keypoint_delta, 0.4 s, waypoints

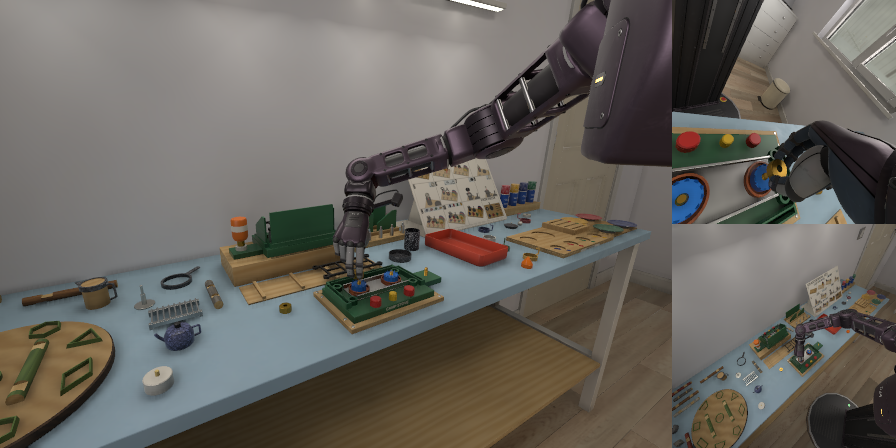R 41 281 602, -1 100 1, -28 0 -96, 16, tips 12 26 104, 20 55 105, 5 54 105, -9 36 47, -18 35 43. Base. Camera 355, 0 29 96, 100 1 0

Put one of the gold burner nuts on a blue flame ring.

R503504503497501484506500512t503520493i498489496m500490496r500500500l501499501
